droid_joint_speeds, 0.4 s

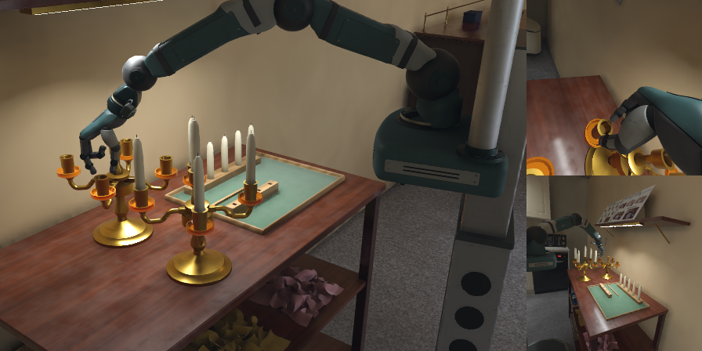R joints -22 60 60 28 9, 733 296 998, -11 5 -99, 96 26 -10, 18, tips 15 24 125, 15 70 126, 6 44 74. Torso joints 735. Base. Camera -34 1277 1503, 33 -86 -40, -93 -36 2

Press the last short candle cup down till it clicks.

[0.00, 0.05, -0.09, 0.08, 0.15, 0.73, 0.000, 0.000, 0.000, 0.000, 0.000, 0.000, 0.000, 0.000, 0.000, 0.000, 0.000, 0.000, 0.000]
